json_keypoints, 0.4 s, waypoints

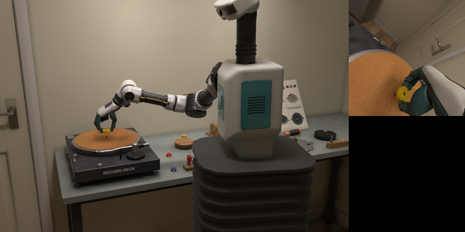R 503 -527 150, 6 -17 -98, 99 12 4, 30, tips 14 22 124, 24 67 125, 6 67 125, -10 43 56, -22 41 51. Base. Camera 336 1163 716, -9 -95 -29, -100 9 -1
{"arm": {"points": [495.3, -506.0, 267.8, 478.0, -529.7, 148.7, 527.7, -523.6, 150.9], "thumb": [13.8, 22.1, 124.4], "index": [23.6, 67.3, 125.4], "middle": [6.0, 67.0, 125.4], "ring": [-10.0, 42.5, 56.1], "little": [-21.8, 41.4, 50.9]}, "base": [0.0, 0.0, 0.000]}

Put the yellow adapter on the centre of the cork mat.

{"arm": {"points": [496.7, -504.5, 254.5, 485.6, -528.3, 136.1, 520.4, -524.0, 137.2], "thumb": [14.6, 39.0, 120.4], "index": [22.6, 60.3, 123.5], "middle": [5.8, 57.8, 122.2], "ring": [-10.1, 42.8, 56.0], "little": [-21.4, 41.2, 51.0]}, "base": [0.1, 0.0, 0.000]}
